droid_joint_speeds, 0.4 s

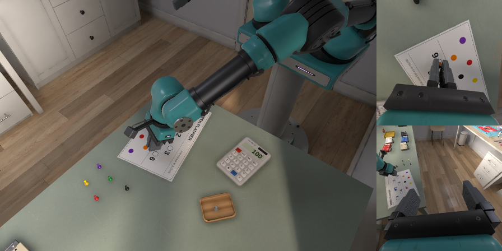R joints -10 8 141 33 -46 130, 501 -287 296, 93 -13 -34, -6 -98 20, 94. L joints -8 68 56 153 -39 9, 834 8 54, 36 -9 -93, -24 -97 0, 6. Camera 1040 419 710, -40 -47 -79, -73 68 -4

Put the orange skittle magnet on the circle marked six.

[0.00, 0.00, 0.00, 0.00, 0.00, 0.00, 0.00, 0.01, 0.03, 0.02, -0.02, 0.05, 0.02, 0.92]
